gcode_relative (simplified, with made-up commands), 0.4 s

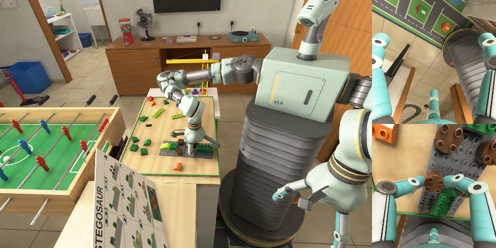R 322 -310 38, 0 -2 -100, -98 -18 1, 92, tips 0 -24 145, 21 13 146, -98 56 127. L 529 137 261, 0 0 -100, 0 -100 0, 142, tips 0 82 147, 71 -41 147, -71 -41 147. Base. Camera 862 31 708, -64 -45 -62, -54 84 -5

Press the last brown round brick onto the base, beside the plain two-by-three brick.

T1 G91 G1 X0.0 Y0.3 Z-2.6 A0.0 B0.0 C0.0 S76.6
